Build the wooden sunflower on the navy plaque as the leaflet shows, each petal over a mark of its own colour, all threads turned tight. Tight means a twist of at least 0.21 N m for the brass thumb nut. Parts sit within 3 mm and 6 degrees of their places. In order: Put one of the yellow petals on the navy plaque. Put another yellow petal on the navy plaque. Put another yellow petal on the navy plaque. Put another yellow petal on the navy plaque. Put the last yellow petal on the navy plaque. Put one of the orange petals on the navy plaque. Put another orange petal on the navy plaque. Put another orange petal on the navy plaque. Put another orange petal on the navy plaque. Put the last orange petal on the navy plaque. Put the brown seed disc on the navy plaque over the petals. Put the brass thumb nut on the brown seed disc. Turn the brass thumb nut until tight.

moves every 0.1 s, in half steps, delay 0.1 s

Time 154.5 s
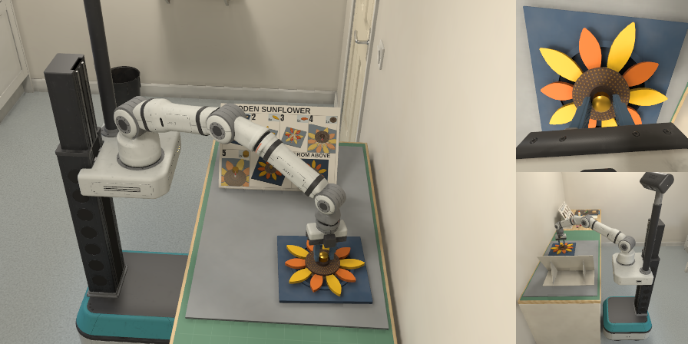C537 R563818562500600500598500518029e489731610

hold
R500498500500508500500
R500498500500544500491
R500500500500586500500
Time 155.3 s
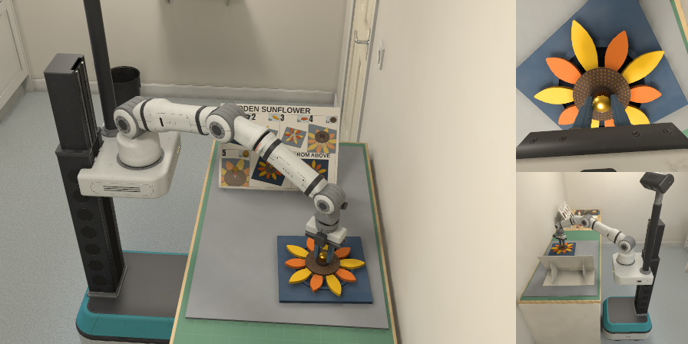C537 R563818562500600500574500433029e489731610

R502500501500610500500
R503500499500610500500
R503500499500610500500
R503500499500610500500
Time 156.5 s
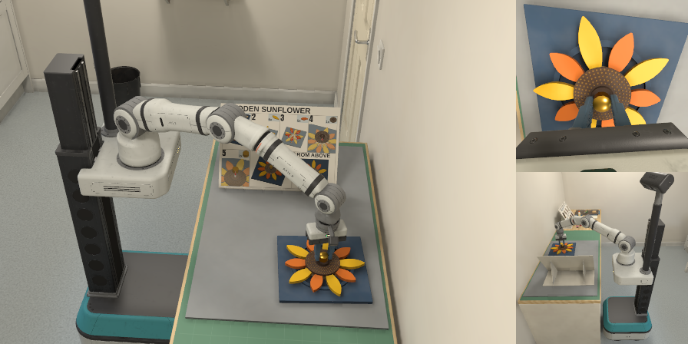C537 R563818562500600500400500500029e489731610

R500500496500610500500
R500500496500610500500
R499500497500610500500
R499500497500610500500
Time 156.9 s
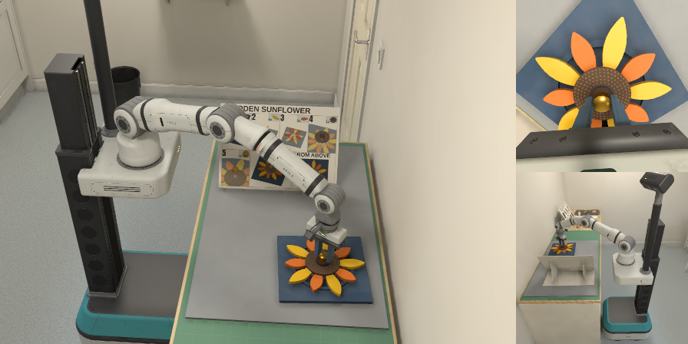C537 R563818562500600500431500572029e489731610

R499500497502610501500
R499500497502610501500
R499500497502610501500
R498500499502602501500
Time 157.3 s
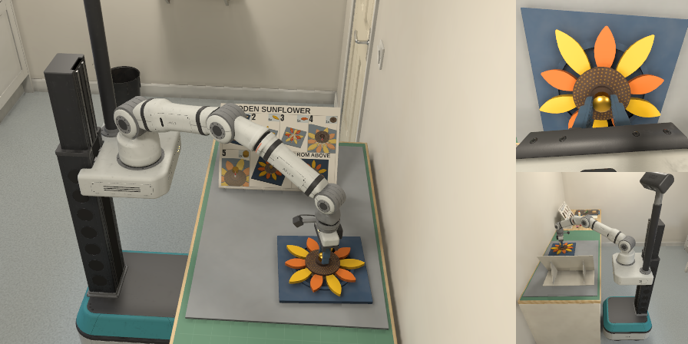C537 R563818562500600500504500600029e489731610

R498500499502566501500
hold
hold
hold
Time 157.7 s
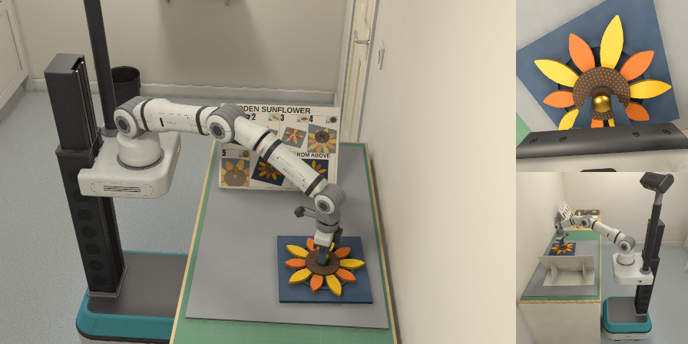C537 R563818562500600500533500595029e489731610

R498500499500500500510
R498500499500500500507
hold
hold
R500498500500476500500
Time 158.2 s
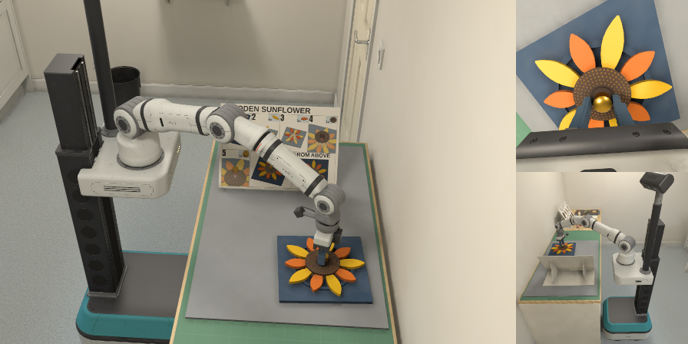C537 R563818562500600500533500595036e489731610

R500498500500434500500
R500500500500402500500
R499500502500392500500
R499500502500390500500
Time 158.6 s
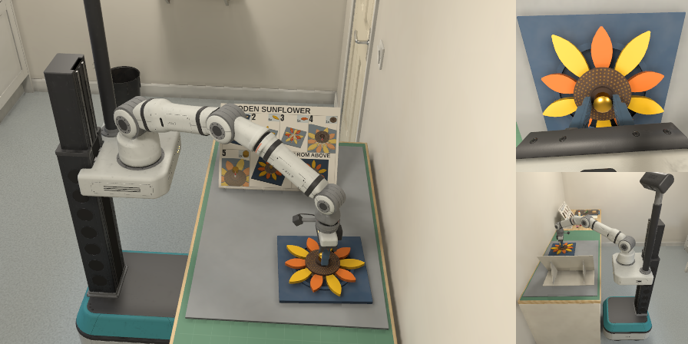C537 R563818562500600500473500596036e489731610

R500498500500390500500
R500500500500390500500
R500500500500390500500
R500500500500390500500
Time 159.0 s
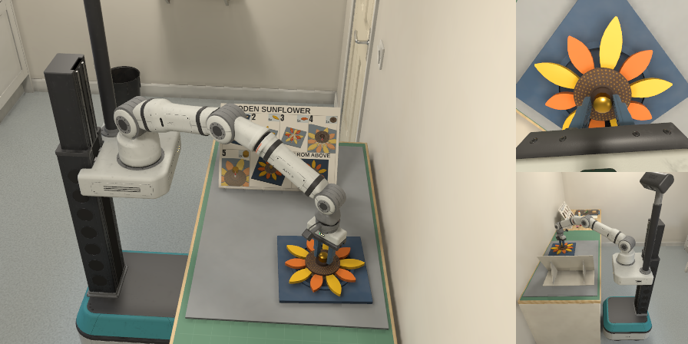C537 R563818562500600500417500555036e489732610

R500498500500390500500
R500500500500390500500
R500498500500390500500
R500500500500390500500
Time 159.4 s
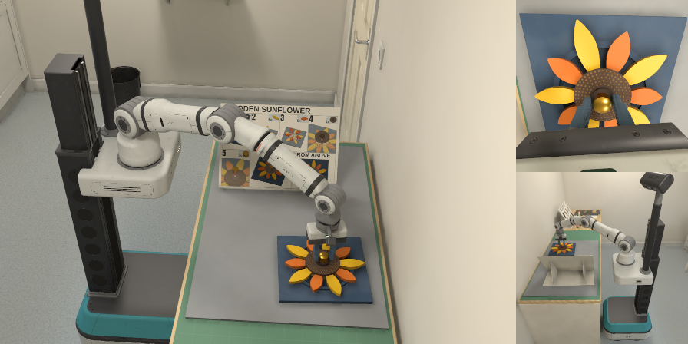C537 R563818562500600500405500468036e489732610

R500500500500390500500
R500500500500390500500
R498498499500390500500
R497498501500390500500
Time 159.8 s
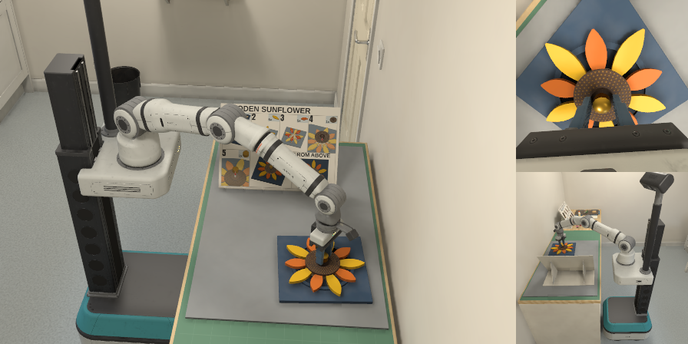C537 R563818562500600500448500414036e489732610

R500500500500390500500
R500500500500390500500
R500500500500390500500
R500498500500390500500
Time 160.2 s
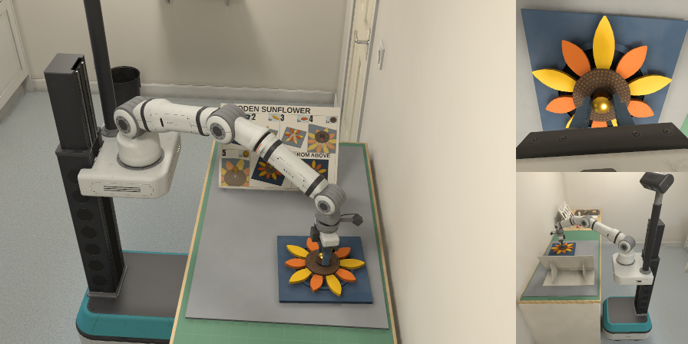C537 R563818562500600500536500407036e489732610

R500500500498390499500
R500500500499390497500
R499498502501390498500
R500498500500390500500
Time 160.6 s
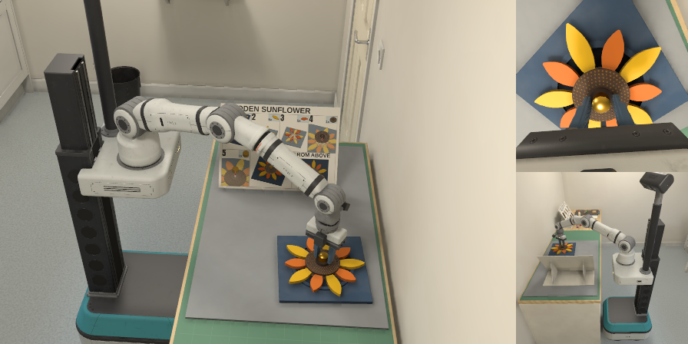C537 R563818562501600500588499452036e489731610

R500500500500390500500
R500500500500414500500
R498500499500458500500
hold
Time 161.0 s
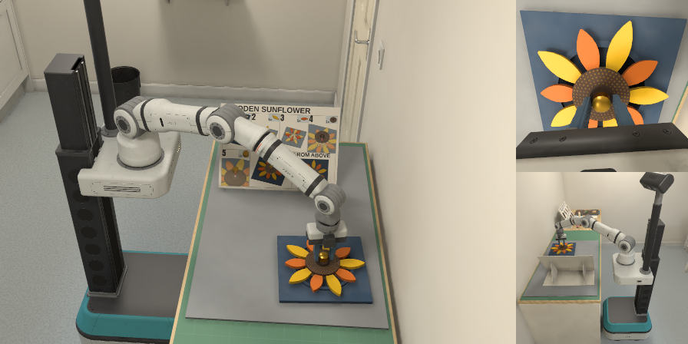C537 R563818562500600500598500519036e489732610

hold
R500498500498500499485
hold
R500500500500500500500
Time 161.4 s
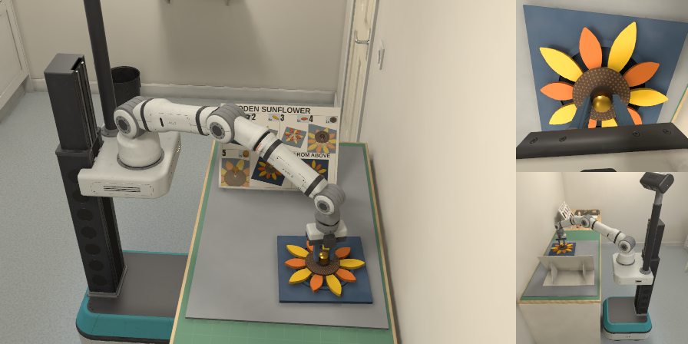C537 R563818562500600500598500519032e489731610

hold
hold
hold
R500500500500524500491
R500500500500568500500
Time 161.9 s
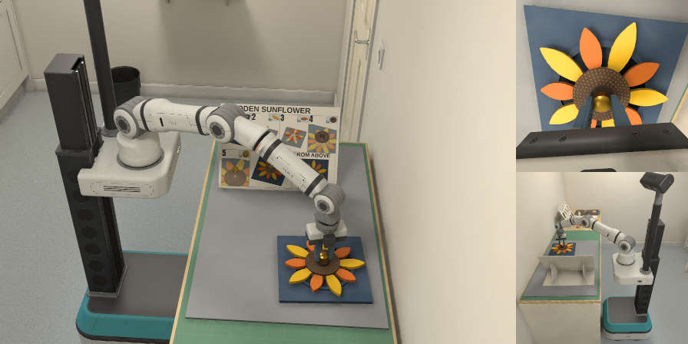C537 R563818562500600500598500519029e489731610

R500500500500598500500
R500500500500608500500
R500500500500610500500
R502502501500610500500
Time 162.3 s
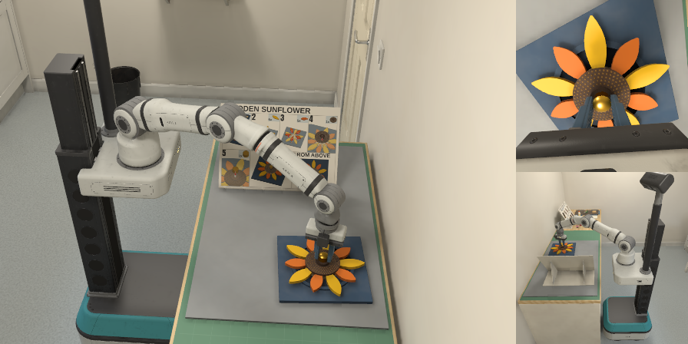C537 R563818562500600499587500450029e489731610

R502502501502610501500
R503502499502610501500
R503502499500610500500
R503502499500610500500
